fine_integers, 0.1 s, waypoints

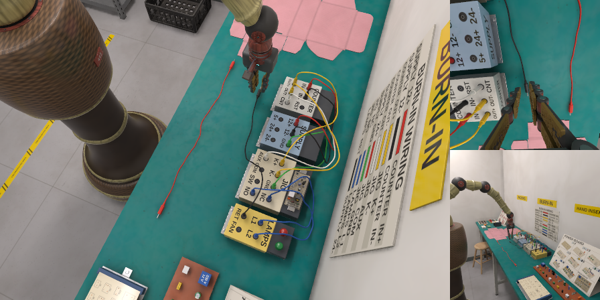R 723 -6 74, 4 6 -100, -95 32 -2, 19. Base. Camera 711 -587 895, -8 38 -92, 99 11 -5
72276,-643,7372,-17982,24982,353,1898,0,0,0

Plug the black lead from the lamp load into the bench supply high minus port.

72273,-116,6393,-19569,24246,362,1898,-1,7,0
